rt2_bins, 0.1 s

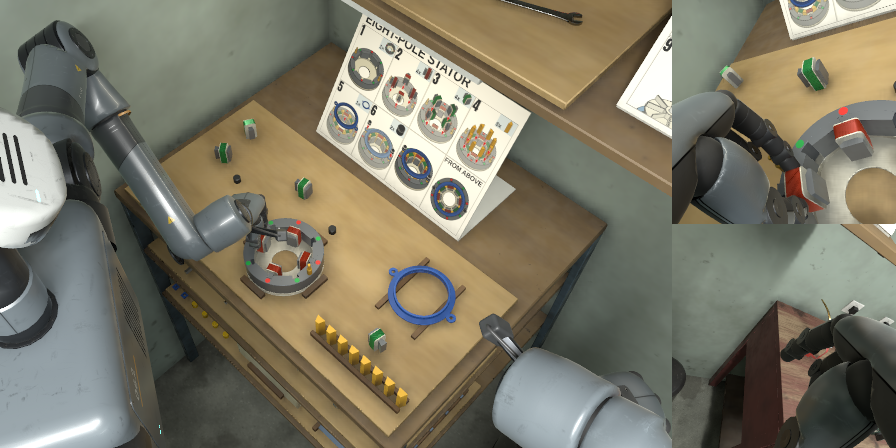R 555 -243 494, 0 0 -100, 100 0 0, 71, tips 17 -13 122, 29 105 124, 6 44 75, -13 40 67. L 328 380 80, 4 0 -100, -35 -94 -2, 9, tips 17 -28 123, 25 -62 125, 6 -45 64, -14 -43 57. Base. Camera 240 -393 1200, 17 55 -82, 95 -31 -1

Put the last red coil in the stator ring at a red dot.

0 128 128 128 128 128 128 67 128 128 128 128 128 128 128 128 128 128 128 128 128 128 128 128 128 128 232 127 132 129 128 124 129 128 128 128 128 128 128 128 128 128
